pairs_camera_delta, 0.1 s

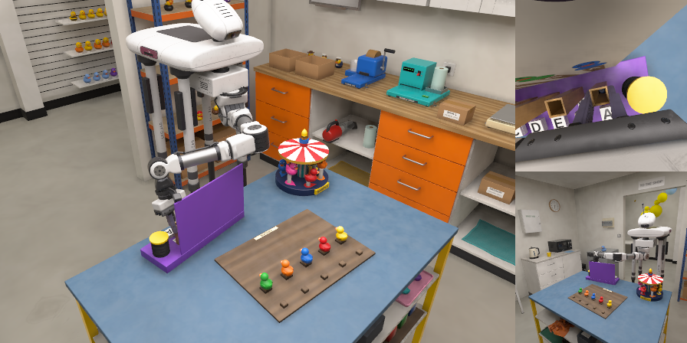R -275 193 1402, 23 91 34, -63 40 -66, 26. Base. Camera 1846, 0 -86 -52

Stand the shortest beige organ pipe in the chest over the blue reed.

position x=+0 y=+0 z=+0 rotation rx=+0.0 ry=-0.4 rz=-0.2 grip=+10 | base forward=+0 left=+0 turn_left=+0.0
